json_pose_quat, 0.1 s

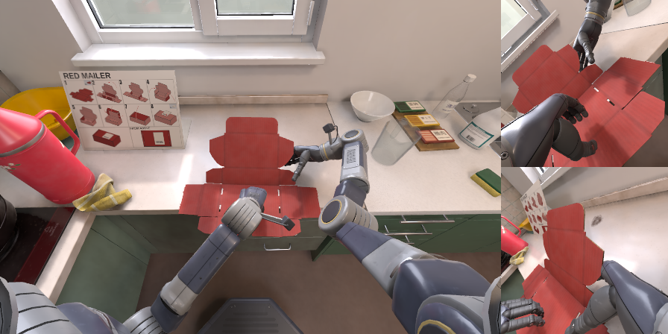R 565 -122 864, -52 71 -48, 86 41 -31, 96, tips 15 -13 123, 21 105 124, 4 107 125, -12 107 122, -28 105 102. L 420 -24 834, 5 -1 -100, -97 23 -5, 45, tips 15 -16 125, 21 -76 125, 4 -77 125, -12 -78 122, -28 -80 109. Base. Head 0 52. Camera 109 -1 1466, 61 0 -79, 0 -100 0
{"right": {"position": [0.565, -0.122, 0.864], "rotation": [0.490, -0.521, -0.684, -0.146], "gripper": 0.096, "thumb": [0.015, -0.013, 0.123], "index": [0.021, 0.105, 0.124], "middle": [0.004, 0.107, 0.125], "ring": [-0.012, 0.107, 0.122], "little": [-0.028, 0.105, 0.102]}, "left": {"position": [0.420, -0.024, 0.834], "rotation": [0.018, -0.619, 0.785, -0.020], "gripper": 0.045, "thumb": [0.015, -0.016, 0.125], "index": [0.021, -0.076, 0.125], "middle": [0.004, -0.077, 0.125], "ring": [-0.012, -0.078, 0.122], "little": [-0.028, -0.080, 0.109]}, "base": [0.000, 0.000, 0.000], "head": [-0.001, 0.908]}

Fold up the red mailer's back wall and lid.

{"right": {"position": [0.565, -0.121, 0.864], "thumb": [0.015, -0.012, 0.123], "index": [0.021, 0.105, 0.125], "middle": [0.004, 0.106, 0.125]}, "left": {"position": [0.420, -0.023, 0.834], "thumb": [0.017, -0.018, 0.125], "index": [0.021, -0.078, 0.125], "middle": [0.004, -0.077, 0.126]}}
